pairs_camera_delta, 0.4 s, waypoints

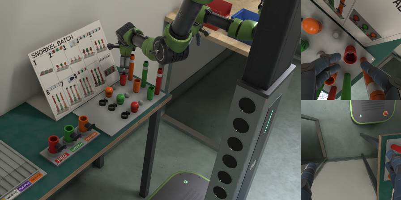R 187 -241 2022, -11 78 61, -59 44 -67, 126, tips 0 -75 146, 12 74 147, -12 74 147. L -120 -147 1994, -11 78 62, 1 -62 79, 36, tips 0 27 145, 12 -26 147, -12 -27 147. Base. Camera 1984, 10 -78 -62

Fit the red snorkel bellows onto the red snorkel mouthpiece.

R: position x=+0 y=+0 z=+0 index index_x=+0 index_y=+0 index_z=+0 middle middle_x=+0 middle_y=+0 middle_z=+0 | L: position x=-5 y=+23 z=+19 rotation rx=+0.0 ry=-0.1 rz=-0.7 grip=+1 thumb thumb_x=+0 thumb_y=+0 thumb_z=+0 index index_x=+0 index_y=+0 index_z=+0 middle middle_x=+0 middle_y=+0 middle_z=-1 | base forward=+0 left=+0 turn_left=+0.0
